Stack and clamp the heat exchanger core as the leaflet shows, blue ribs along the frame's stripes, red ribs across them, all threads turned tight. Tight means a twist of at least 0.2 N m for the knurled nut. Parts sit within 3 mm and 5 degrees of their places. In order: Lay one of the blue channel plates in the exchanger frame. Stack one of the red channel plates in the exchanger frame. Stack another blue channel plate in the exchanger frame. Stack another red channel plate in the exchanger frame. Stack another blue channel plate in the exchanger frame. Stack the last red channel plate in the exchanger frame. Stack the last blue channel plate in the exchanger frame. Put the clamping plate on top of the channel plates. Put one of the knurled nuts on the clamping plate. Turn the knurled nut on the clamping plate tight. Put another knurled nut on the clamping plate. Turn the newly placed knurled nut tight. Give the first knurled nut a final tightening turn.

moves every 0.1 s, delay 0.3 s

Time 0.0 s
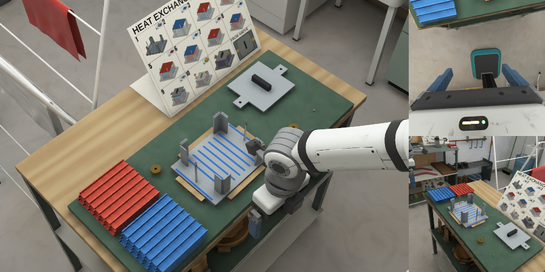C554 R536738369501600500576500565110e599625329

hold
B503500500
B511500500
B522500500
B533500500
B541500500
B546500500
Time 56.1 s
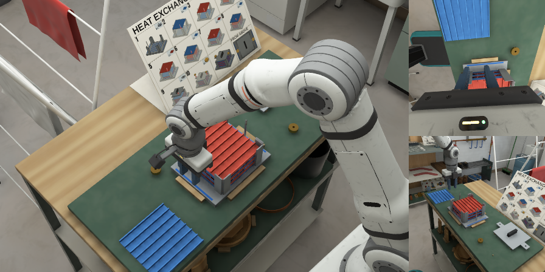C554 R488764408500600501429500571032e545639375

R476534463
R483542473
R490542484
R495532494
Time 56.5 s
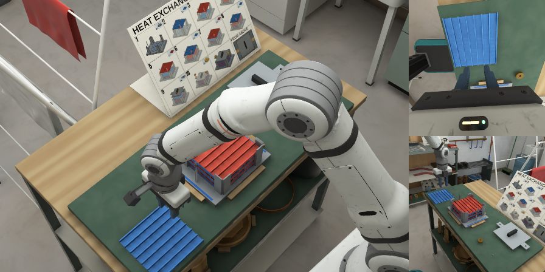C554 R476772389501600501429500571032e536642368

R499518499
R500507500
R501502500
hold
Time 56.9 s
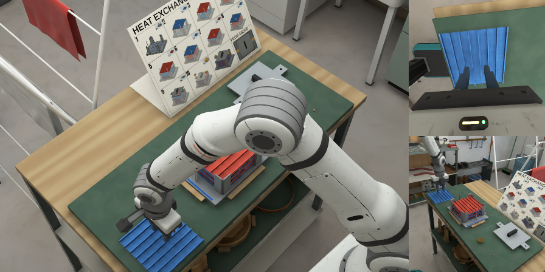C554 R472787383500600500429500571032e524652367

hold
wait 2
R499504498
R498508497
R498513497
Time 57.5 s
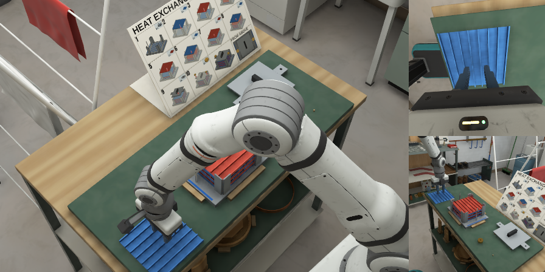C554 R473787383500600500429500571032e524652367

R498514498
R499514499
R499511500
R500507500
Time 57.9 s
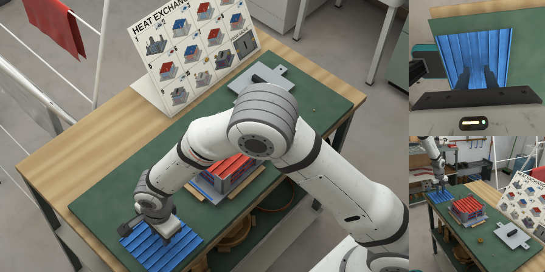C554 R472792382500600500429500571032e521655368

hold
hold
R501501500500499500482
hold
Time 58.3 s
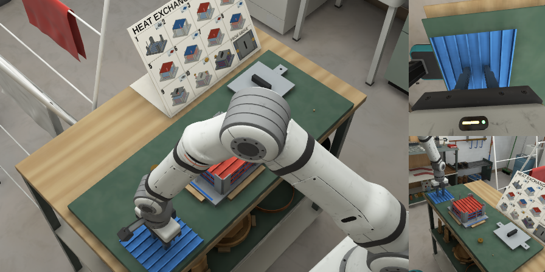C554 R472795382500600500429500571032e519657368

hold
hold
hold
R500501500
R500497500
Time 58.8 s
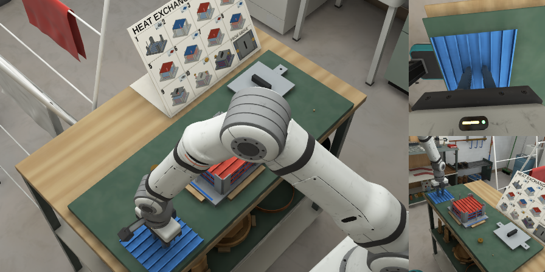C554 R472795382500600500429500570024e519657368

R500491500500501500500
R500480500500504500500
R501469501500510500500
R502462503500515500500
R504461505500518500500
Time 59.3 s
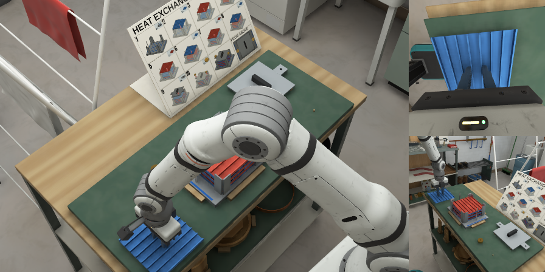C554 R472791382500600500430500571024e521655368

R506463509500519500500
R509466513500520500500
R512469518499520500500
R515474522499520500500
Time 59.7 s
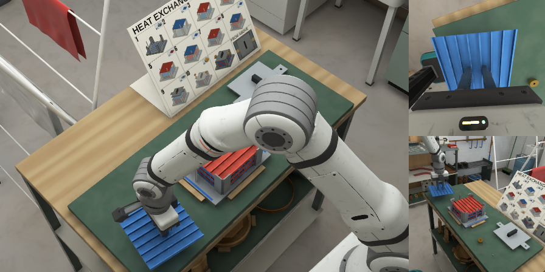C554 R473776384500600500448500586024e530646366

R517480526500520500500
R519486529500520499500
R519491532500520499500
R520496533500520500500
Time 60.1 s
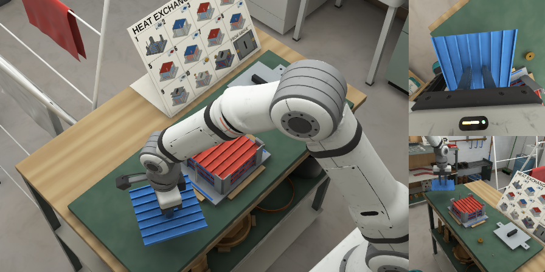C554 R479766393500600500474500597024e539640368

R521499533501519500500
R521499532501519500500
R521500532500520500500
R521500532500520500500
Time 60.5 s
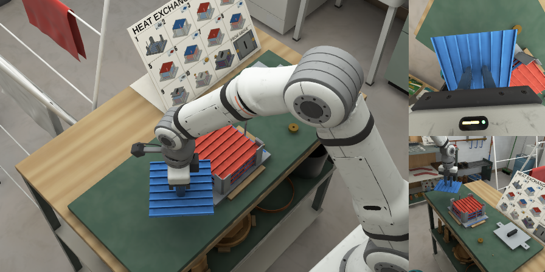C554 R487764405500600500502500600024e544639373

R521501533500520500500
R520500533500520499500
R520500532500520499500
R521500532500520500500
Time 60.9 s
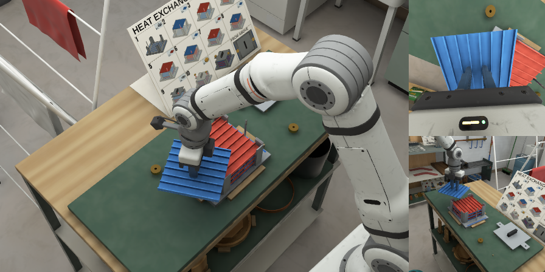C554 R495764418500600500529500596024e548639379

R521501532501520500500
R521501533501520500500
R518500529500517500500
R514499522500513500500
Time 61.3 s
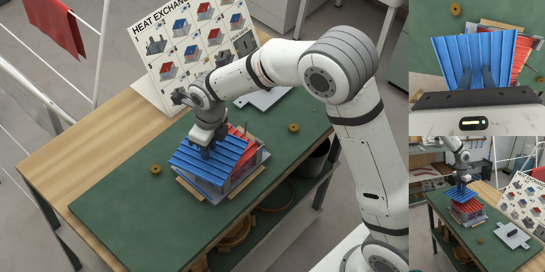C554 R502764430500600499552501585024e550640383

R509499513500508500500
R504500505
hold
R500500500
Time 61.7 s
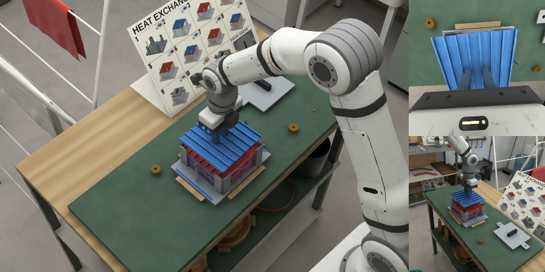C554 R509764440500600500570500571024e554641389

hold
R500500500
R500505500
R501511499
R501520499
R500525500
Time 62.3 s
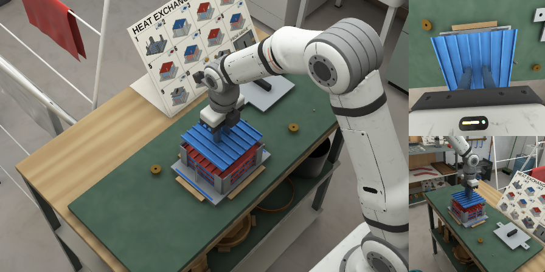C554 R510764441500600500570500571024e554641390

R500522500
R500514500
R500505499
hold
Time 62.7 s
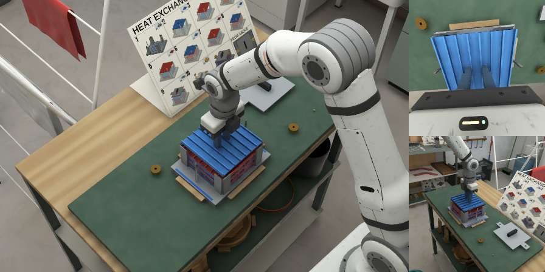C554 R510773441500600499570500571024e550645394

R500500500
hold
hold
R500501500500500500510
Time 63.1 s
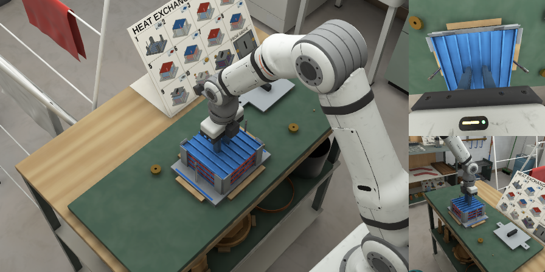C554 R510775441500600500570500571024e550646394

R500501500500500500508
hold
R500500499
R500497499
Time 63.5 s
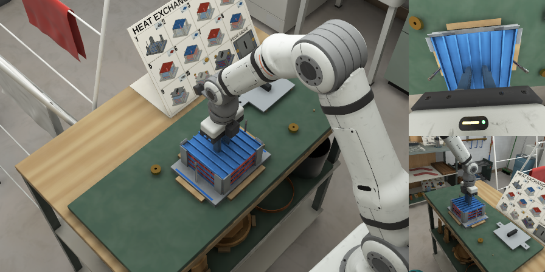C554 R510775441500600500570500571027e550646394

R500490500
R503483506
R508478517
R514479530
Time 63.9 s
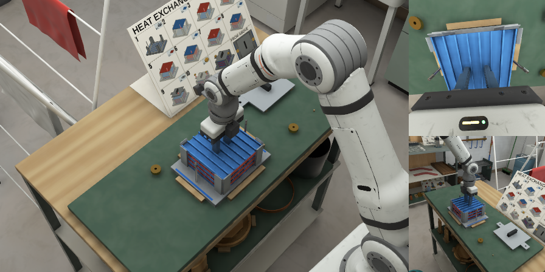C554 R510775441500600500570500571032e550646394

R519484542
R522490548
R523494551
R523496551
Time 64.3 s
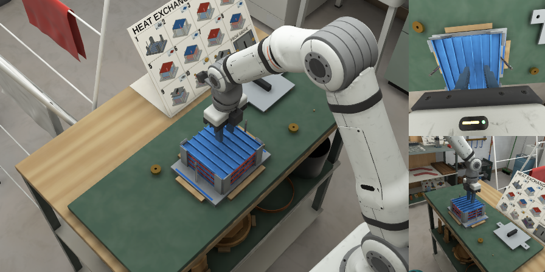C554 R513767447500600500570500571032e554644394

R524498551
R524500551
R524501551
R523504551
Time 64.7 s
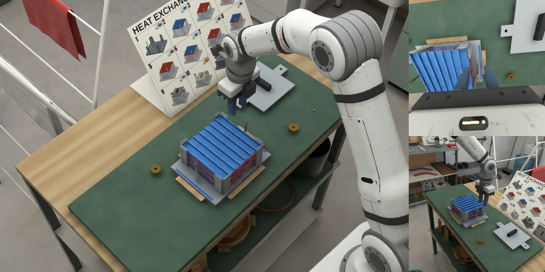C554 R521764466500600499570501571032e558648403

R523506551
R522512550501500500500
R522517548
R519526541
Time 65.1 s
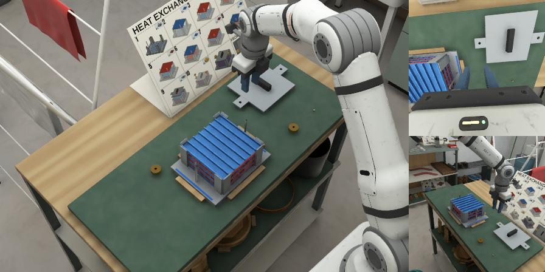C554 R532765489500600499570501571032e563659418

R514534532
R509534519
R504527509
R501515502
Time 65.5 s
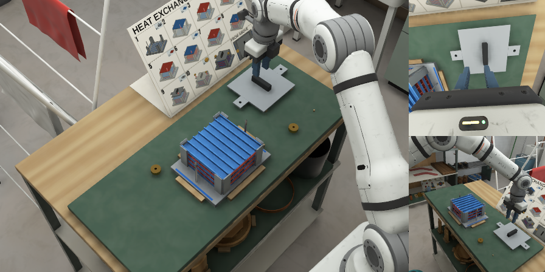C554 R540771506500600499570501571032e565670427

hold
hold
R500500500
R500500500
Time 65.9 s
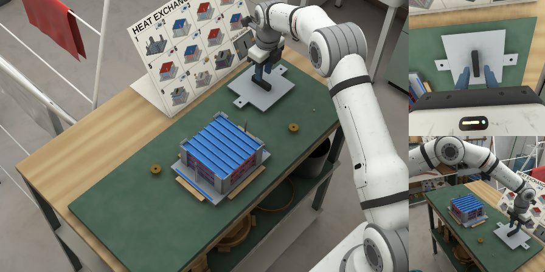C554 R542783511500600500570500571032e566679433

R500501500
R499504499
R498508498
R498514499
R499517500
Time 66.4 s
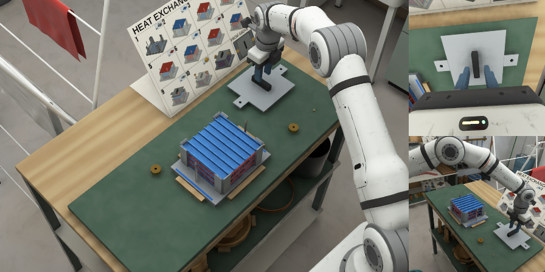C554 R542783511500600500570500571032e565679433

R500516500
R500511500
R500506499
hold
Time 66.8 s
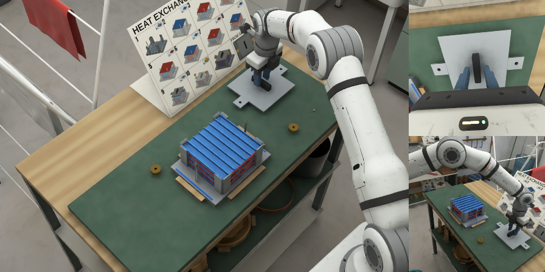C554 R542790511500600500570500571032e565683434

R500500500
hold
hold
R500500500500500500476
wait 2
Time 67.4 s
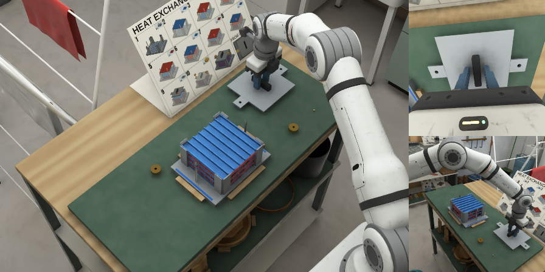C554 R542791511500600500570500571032e565684435

hold
hold
hold
R500496500
R500489500
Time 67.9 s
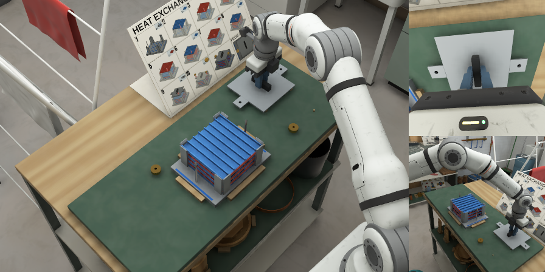C554 R542791511500600500570500571016e565684435

R500476498
R499462495
R495452488
R490451479
R486457468
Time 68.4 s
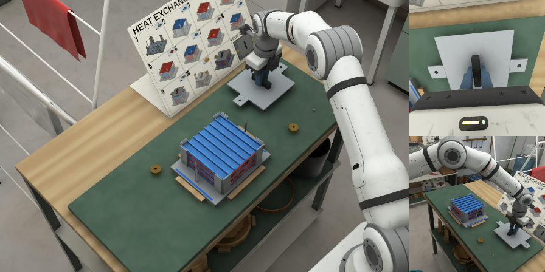C554 R541786510500600500570500571016e565679432

R483466459
R480475454
R478483451
R477490449
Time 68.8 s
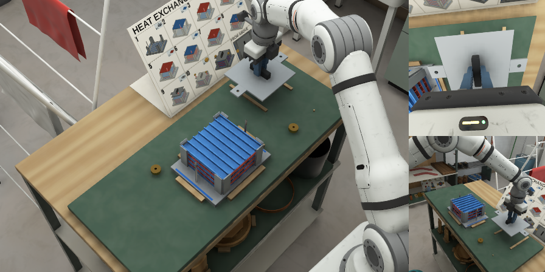C554 R537768501500600500570500571016e564663422

R477495448
R477497448
R477499449
R477499449
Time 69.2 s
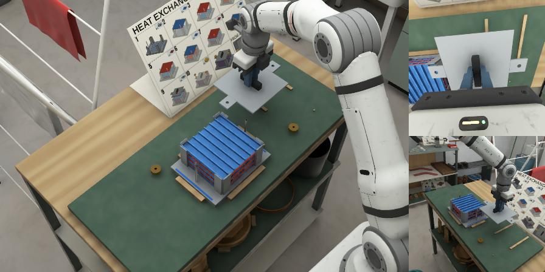C554 R528763481500600500570500571016e561651409

R477500448
R478499449
R479500452
R482499461
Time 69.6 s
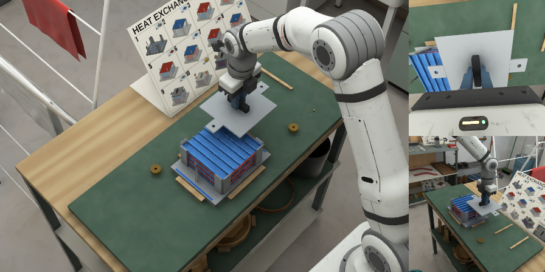C554 R519763461500600500570500571016e557644398

R488499472
R493499485
R498499494
hold
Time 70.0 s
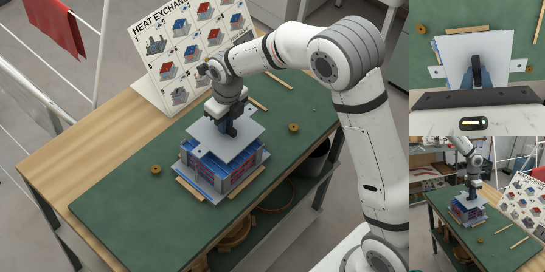C554 R511763445500600500570499571016e555641391

hold
hold
hold
R500502500
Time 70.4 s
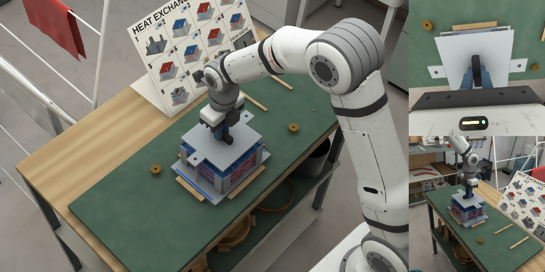C554 R510763441500600500570500571016e554641389

R500505500
R500508500
R500509500
R501509499
R501509499
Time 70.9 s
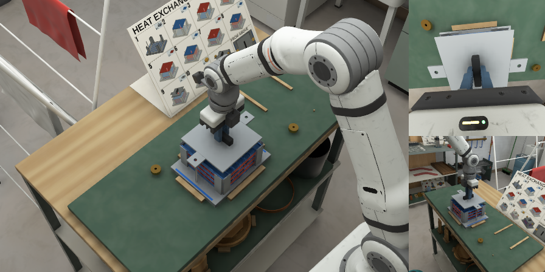C554 R509765441500600500570500571016e553642390

R500508500
R500507500
hold
R501500499
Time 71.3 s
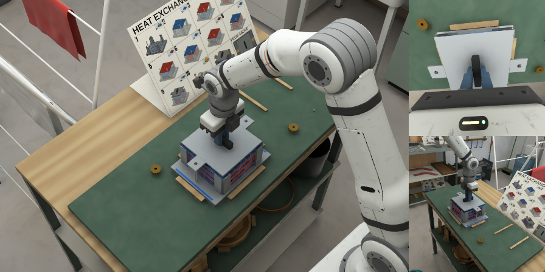C554 R510769441500600500570500571016e552643391

hold
hold
R500500500500500500526
hold
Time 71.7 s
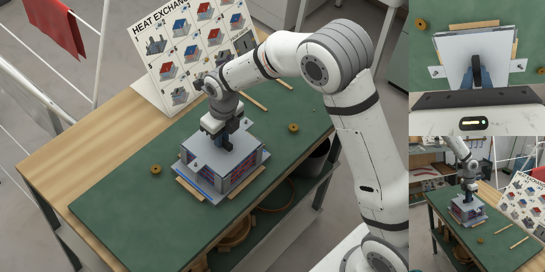C554 R510771441500600500570500571016e551644392

hold
hold
hold
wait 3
R500499500
